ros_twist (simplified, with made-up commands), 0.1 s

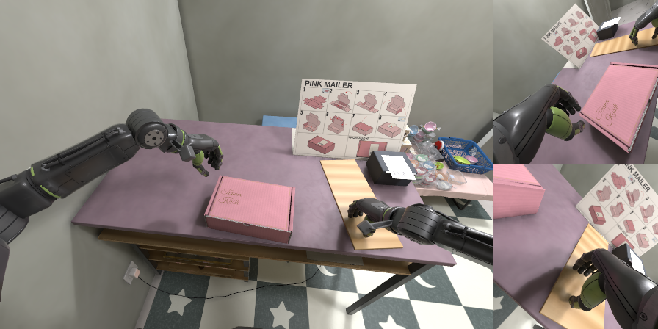R 449 -317 822, 4 -1 -100, 99 15 3, 51, tips 2 14 123, 21 80 126, 4 79 125, -12 80 122, -27 82 109. L 514 133 976, 0 -10 -100, -76 65 -6, 20, tips 15 -29 124, 21 -64 125, 4 -64 125, -12 -65 122, -27 -67 109. Base. Head 3 46. Camera 92 11 1430, 70 3 -71, 5 -100 1

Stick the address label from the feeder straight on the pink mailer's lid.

right_twist: {linear: {x: 0.031, y: -0.039, z: 0.142}, angular: {x: -0.05, y: 0.03, z: -0.01}}
right_gripper: {position: 0.048}
right_thumb: {thumb_x: -0.002, thumb_y: -0.035, thumb_z: 0.002}
right_index: {index_x: 0.005, index_y: 0.030, index_z: 0.005}
right_middle: {middle_x: -0.010, middle_y: 0.005, middle_z: -0.004}
right_ring: {ring_x: 0.000, ring_y: 0.000, ring_z: 0.000}
right_little: {little_x: 0.000, little_y: 0.000, little_z: 0.000}
left_twist: {linear: {x: 0.000, y: 0.000, z: 0.000}, angular: {x: 0.00, y: 0.00, z: 0.00}}
left_gripper: {position: 0.020}
left_thumb: {thumb_x: 0.000, thumb_y: 0.000, thumb_z: 0.000}
left_index: {index_x: 0.000, index_y: 0.000, index_z: 0.000}
left_middle: {middle_x: 0.000, middle_y: 0.000, middle_z: 0.000}
left_ring: {ring_x: 0.000, ring_y: 0.000, ring_z: 0.000}
left_little: {little_x: 0.000, little_y: 0.000, little_z: 0.000}
cmd_vel: {linear: {x: 0.000, y: 0.000}, angular: {z: 0.00}}
head: {pan: 0.00, tilt: 0.00}
